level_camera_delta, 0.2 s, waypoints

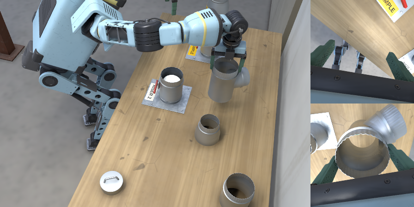R 285 912 969, 1 100 -1, 99 -1 -16, 100. L 79 924 1415, 0 100 0, 23 0 -97, 110. Base. Camera 1160, 0 76 65, 100 -1 0

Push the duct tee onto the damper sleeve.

R489484503501519500485 L500500500 B500500500
